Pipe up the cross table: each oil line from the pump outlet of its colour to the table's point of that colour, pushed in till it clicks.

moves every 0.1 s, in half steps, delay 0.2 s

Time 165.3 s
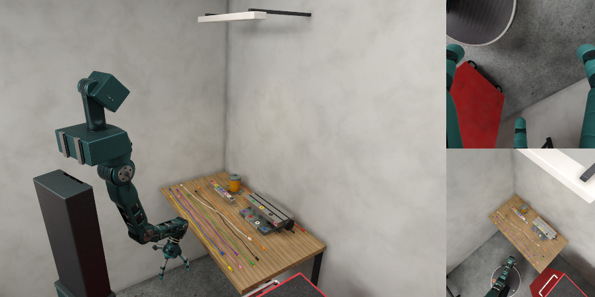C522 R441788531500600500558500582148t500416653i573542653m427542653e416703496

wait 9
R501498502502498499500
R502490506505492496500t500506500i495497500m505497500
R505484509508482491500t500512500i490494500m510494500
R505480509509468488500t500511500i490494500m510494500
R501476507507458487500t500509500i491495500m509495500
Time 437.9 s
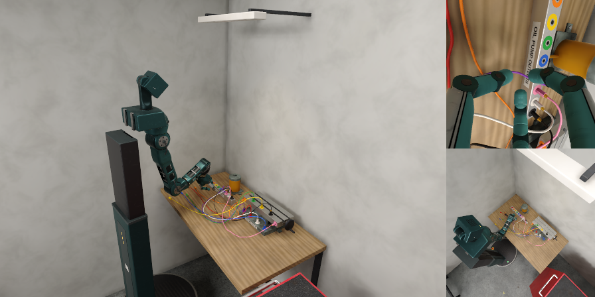C522 R482754682539584538590456503024t500480652i518510653m482510652e430716615

R452510517506520546500
R454508516504518548500
R455504514504516548500
R456498512503514549500
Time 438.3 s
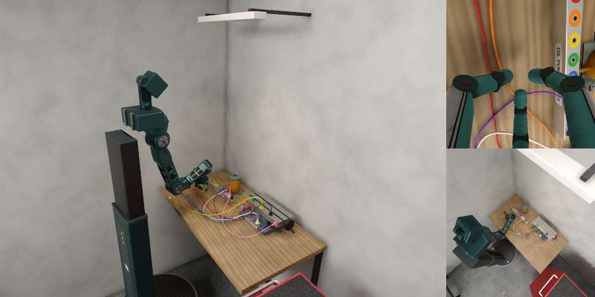C522 R470757686515592537599489488024t500480652i518510653m482510652e433715617

R455496507500514548500
R455494504500512548500
R457494503500512548500
R460492501500510548500
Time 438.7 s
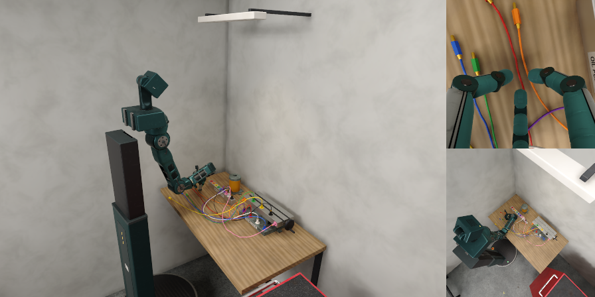C522 R460756688485592537594524477024t500480652i518510653m482510652e436714619

R460492498498508550500
R459492496498508550500
R458496495498508550500
R455508494498506550500
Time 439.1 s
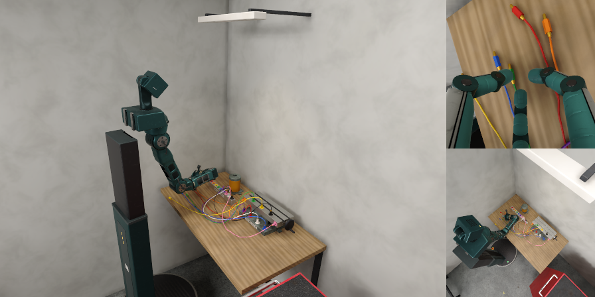C522 R450754688456581538578556471024t500480652i518510653m482510652e438713619

R452522497497504545500
R461536502499502528500
R473540508
R487526505
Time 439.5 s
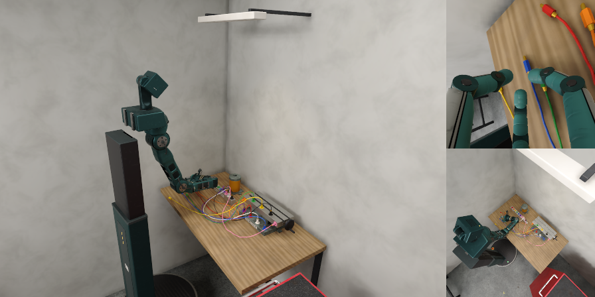C522 R440758687435565539556576467024t500480652i518510653m482510652e439713620

hold
R500502500500500500500
hold
hold
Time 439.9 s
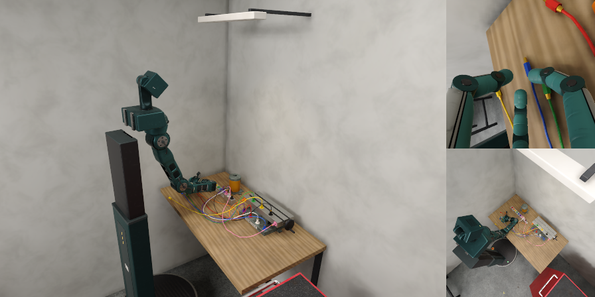C522 R438761688434564539556576468024t500480652i518510653m482510652e439713620

R500506490500514500500t500502500i497498499m502499500
R498512481500528500500t500504500i495497499m504498500
R493514478500534500500t500504500i495497500m504498500
R494514482500536500500t500504500i496498500m504498500
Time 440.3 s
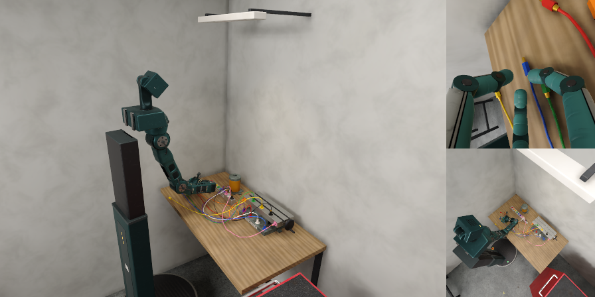C522 R438763687438564545552577462020t500482652i515509652m484509652e435715615

R495514487500536500500t500501500i499500500m501500500
R495516491500534500500t500510496i487493493m513492493
R495520497500532500500t500502500i499499500m502499500
R496524498500528500500t500508496i490494494m510494494
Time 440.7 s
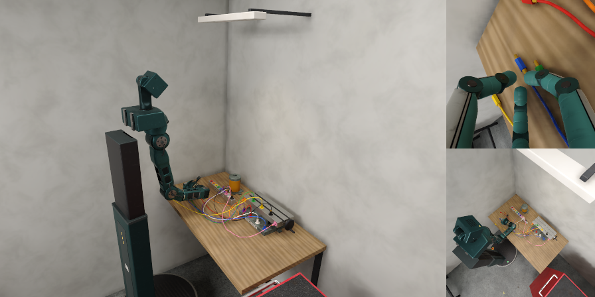C522 R438765684452564559541576450009t500487651i510506651m489506651e422718605

R496520498500518500500t500518489i478487483m522487483
R497516500t500502499i497498498m503498498
Rt500503499i494496497m506497497
Rt500497502i502501502m498501502
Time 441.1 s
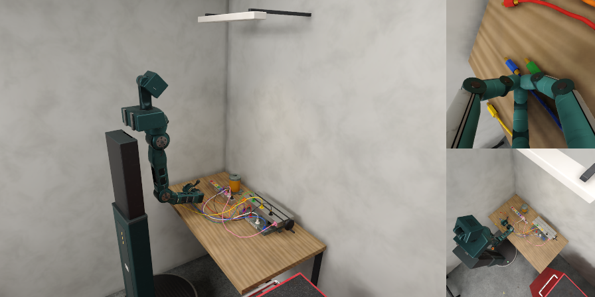C522 R437770684460564565533576445000t500492649i506503649m494504649e417718601

Rt500505497i492495495m508495495
Rt500496502i505503503m496502503
Rt500494502i507504502m494503502
R500502500t500489502i513508503m489506502
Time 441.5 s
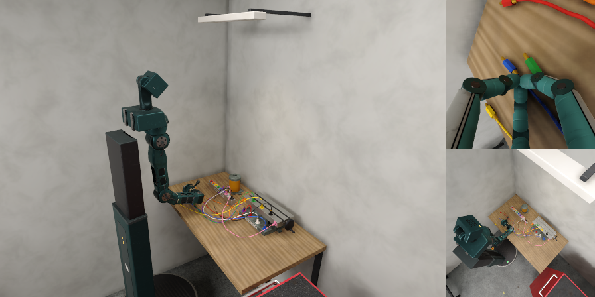C522 R437770684461565565533576445000t500491650i506504650m493504650e417718601

R500504500t500491501i515508502m491505501
Ri514508503
R501502502i512507502
R501500502i511506503m496502501
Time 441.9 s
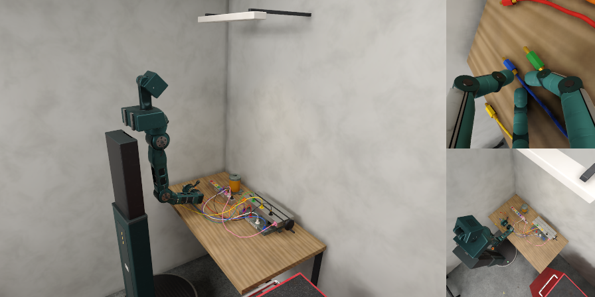C522 R437770684461564566534577445021t500480652i516509651m484509651e417718601

hold
R501500502
hold
R496502508
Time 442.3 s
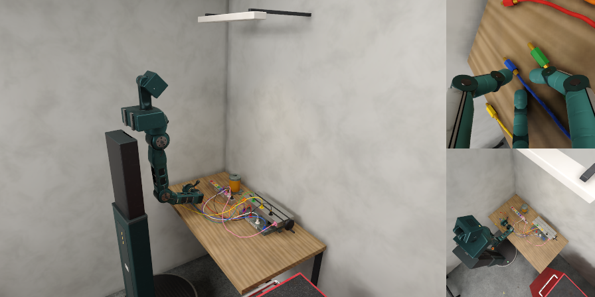C522 R437769684461564565534576445027t500479652i520511652m481511652e417718601

R491502515i506503502m501500500
R489504519i505503503
R489504521i503502502
R487504523i503502502
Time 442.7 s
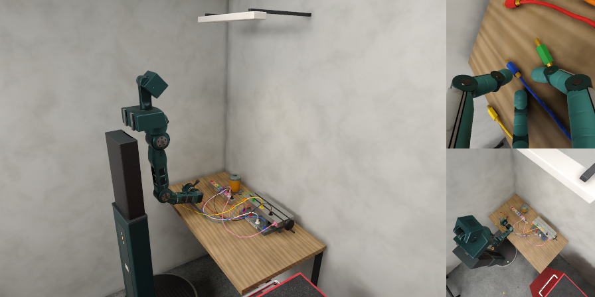C522 R436769686461565566534576445028t500479652i522513652m481511652e417718601

R486504521i502501502
R486504521
R486504521i502501502
R490506516i502501501
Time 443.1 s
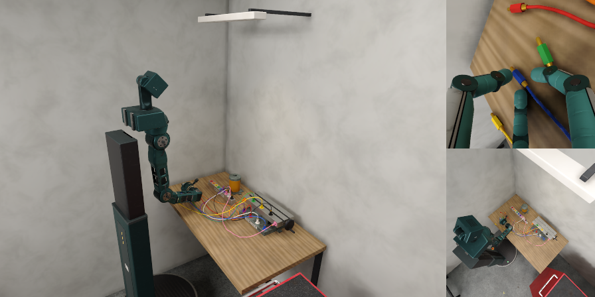C522 R434769690461565566534576445027t500479652i521512653m482511652e418718602

Ri502501501
hold
Ri502501501
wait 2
R498506501t500504500i496498500m503498500
R497508500t500505500i495497500m504498500
R496510501t500505500i495497500m504498500
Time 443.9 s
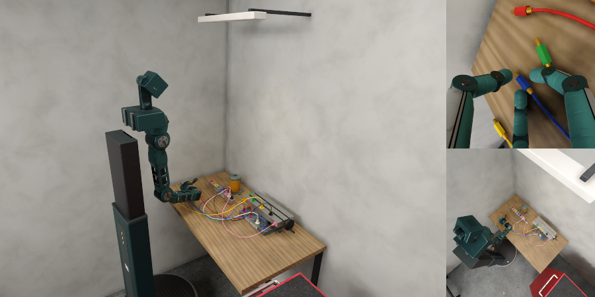C522 R433769692461565566534576445026t500479652i519511653m482511652e418718603

Rt500505500i495497500m504498500
Rt500505500i496497500m503498500
Rt500505500i496497500m503498501
R498504501t500505498i493496497m506497498
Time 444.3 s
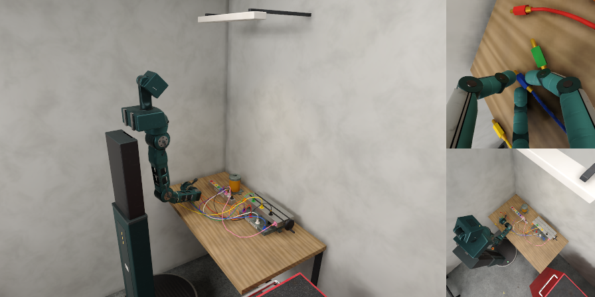C522 R432770692461564566534576445013t500486652i513507653m487508652e418718603

Rt500517491i477487485m522488486
Rt500527481i465480469m535480470
Rt500524482i464479466m536479467
Rt500516488i468481472m531482473
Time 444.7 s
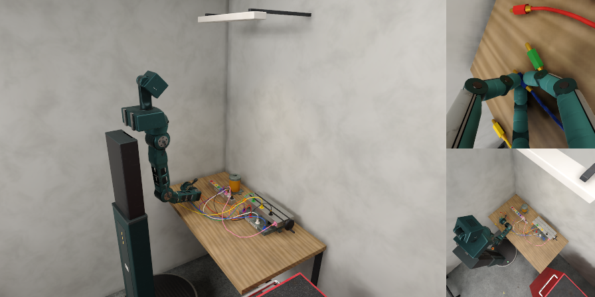C522 R432770692461564565534576445001t500497648i510506652m490506652e418718603

Rt500512492i471483477m528484478
R500502500t500517487i465480468m534480469
R499498498t500523480i459477456m540477457
R498488501t500524479i459476454m541476455
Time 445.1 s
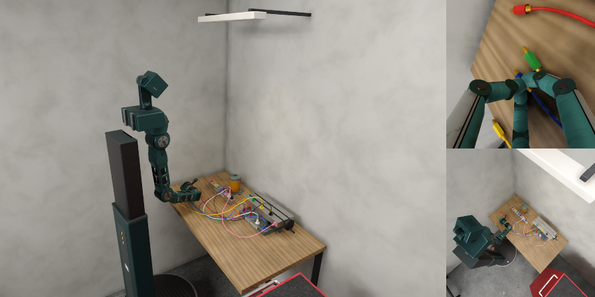C522 R432770692460564565534576445000t500500646i509505651m490506651e418718603

R501462502499498498500
R507438502498496494500
R525434506494490482500
R543444510487484467500
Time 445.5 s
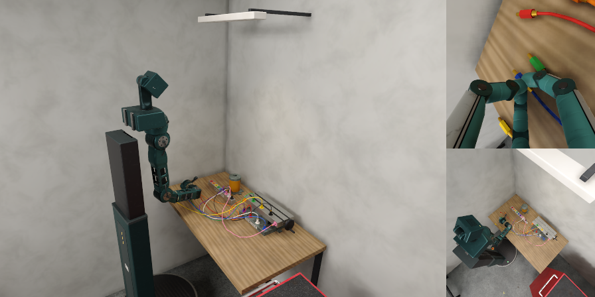C522 R433763692461566564536575445000t500501646i509505651m491505651e417718601

R555460513482480461500
R560474512478480459500
R559482510480480458500
R556484507480480458500
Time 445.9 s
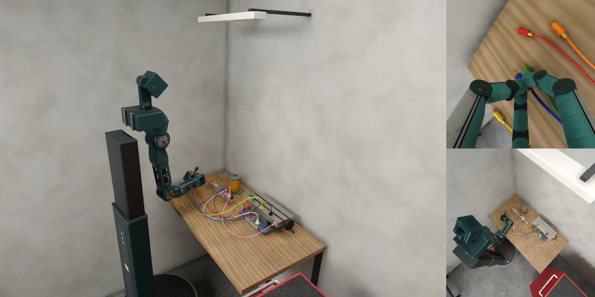C522 R444754694473582551561555443000t500501646i509505651m491505651e423718608

R555486505478480459500
R558488506478480459500
R559488507478480459500
R556490507478480459500
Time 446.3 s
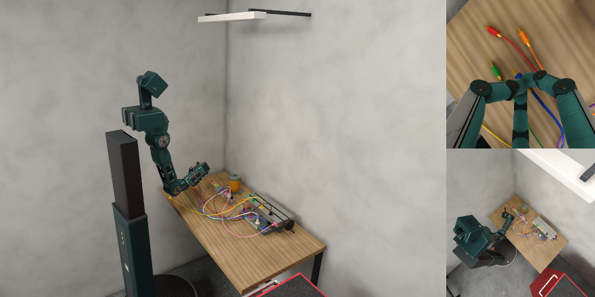C522 R457752695494594535582524448000t500501646i509505651m491505651e431715617

R556490507478480459500
R555488505478480459500
R555488503476480460500
R555488503476480460500
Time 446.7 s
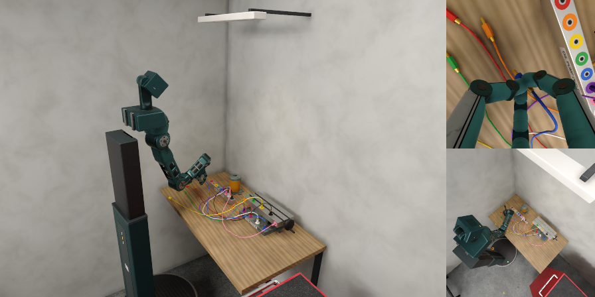C522 R470749696520596521591490459000t500501646i509505651m491505651e436712627

R556488504476480460500
R557490501476480460500
R557492501476480460500
R557498498475480461500
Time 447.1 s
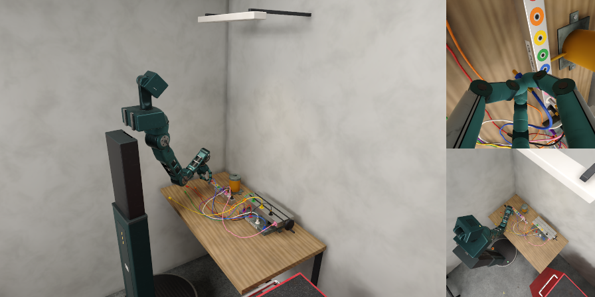C522 R483747696545589509588458478000t500501646i509505651m491505651e438708634

R562512498475480461500
R563530496477482464500
R547542499486490478500
R527544499495496491500
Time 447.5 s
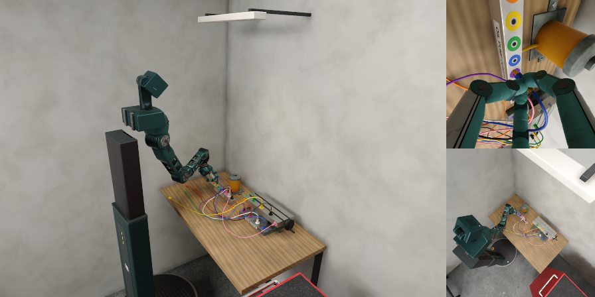C522 R496749696567574503574433499000t500501646i509505651m491505651e438706638

R512528499
hold
hold
hold
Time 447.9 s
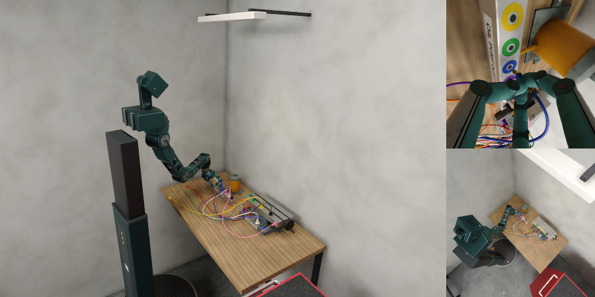C522 R500755696570572502572430502000t500501646i509505651m491505651e438706638

R500506500
R500510500499500498500
R500510500
R500506500
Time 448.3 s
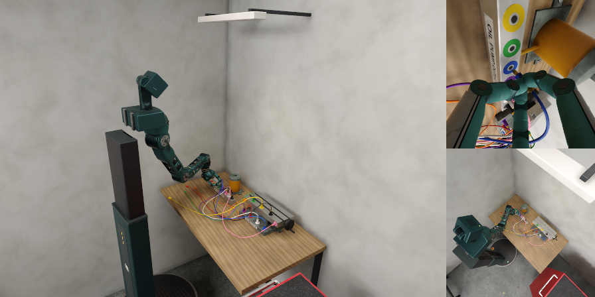C522 R500756695570571502571430502000t500501646i509505651m491505651e438706638

R500506500
R500508500
R500508500
R499512498
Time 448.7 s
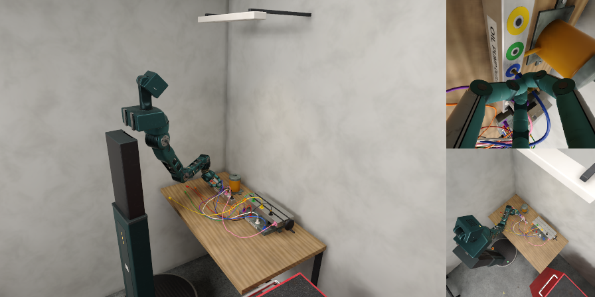C522 R500757696570571502571430502000t500501645i509505651m491505651e438706638

R499516498
R499518498
R499516498
hold
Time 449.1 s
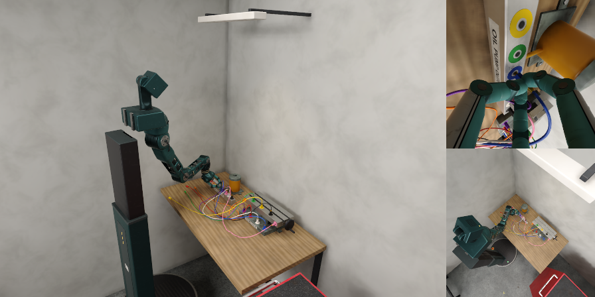C522 R500758696571571502570429502000t500502645i509505651m491505651e438706638

hold
hold
R500508500t500521482i459476456m540477457
R500502500t500511491i469482472m531482473
Rt500492502i491495493m509495493
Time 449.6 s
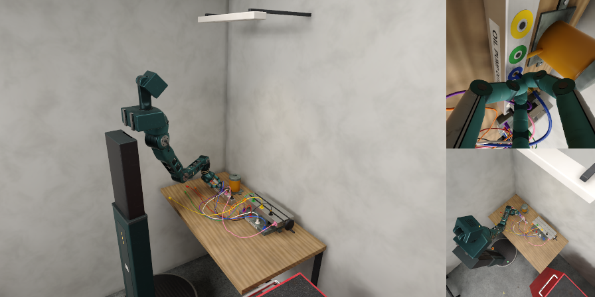C522 R500759696571570502570429502000t500501645i509505651m491505651e438706638

R502502499t500478507i508505501m492504501
Rt500479507i511506502m490506502
R502500499t500485505i511507502m489506502
R500492500m494504501
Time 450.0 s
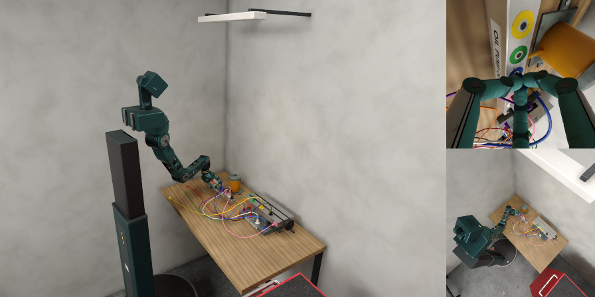C522 R500759695570571502571430503016t500484651i514508651m486508651e438706638

R500488500t500495501i501501500m499501500
R504484502t500496501
R504484502t500499500
R503490500
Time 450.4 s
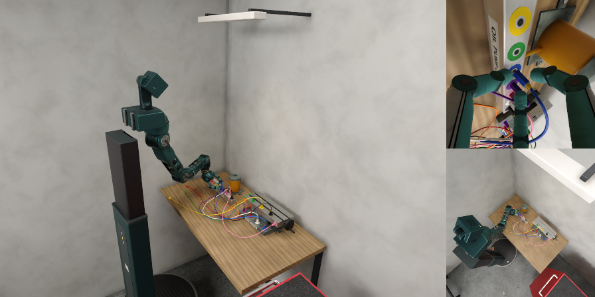C522 R500757696570571502571430503028t500478652i520511652m481511652e438706638

Rt500501500
hold
hold
Ri484491496m516491496
Ri478487487m522487487
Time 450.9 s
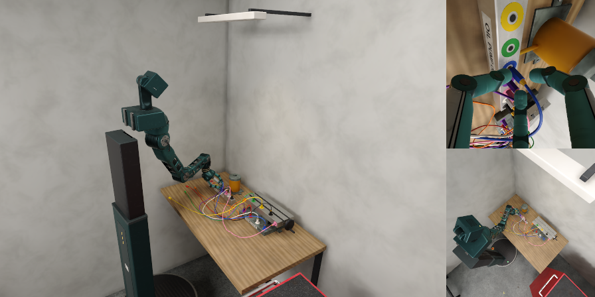C522 R501755696570571502571430503027t500478652i519511652m481511652e439706638

Ri478487486m522487486
Ri480488483m520488483
Ri480488483m520488483
hold
